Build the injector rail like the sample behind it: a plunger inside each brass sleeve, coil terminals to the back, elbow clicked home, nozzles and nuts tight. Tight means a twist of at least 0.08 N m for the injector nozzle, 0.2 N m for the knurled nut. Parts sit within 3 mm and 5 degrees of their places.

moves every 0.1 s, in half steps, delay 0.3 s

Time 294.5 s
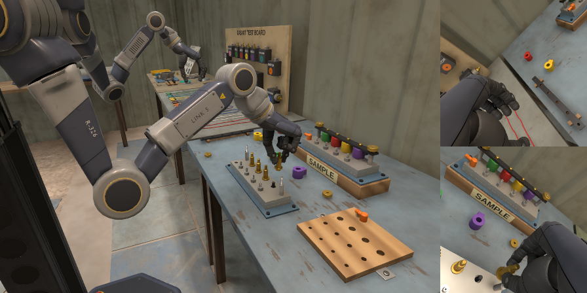C524 R532578400500600500595500530001t515535624i516557626m507545563r490542556l478542551e454564351 L470543514500600500401500484039t515480624i521425625m504426625r488425622l473423609e394546503

R504504498500498500500
R503502500
hold
hold
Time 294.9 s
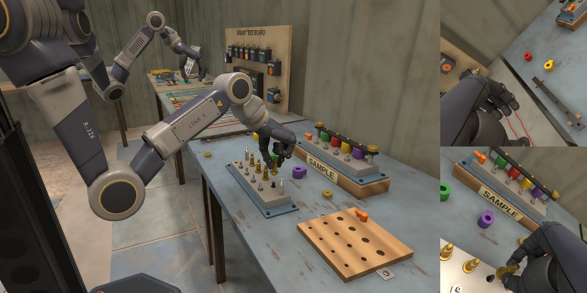C524 R531581401500600500595500530001t515535624i516557626m507545563r490542556l478542551e453564351 L470543513500600500401500484039t515480624i521425625m504426625r488425622l473423609e394546503

R504506501
R503510502
R503518502
R503524500
R503524500
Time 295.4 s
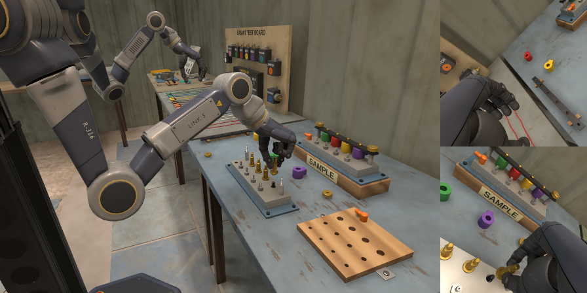C524 R531581401500600500595500531001t515535624i516557626m507545563r490542556l478542551e453564351 L470543514500600500401500484039t515480624i521425625m504426625r488425622l473423609e394546503

R503520500
R503516500
R504514501
R506514499
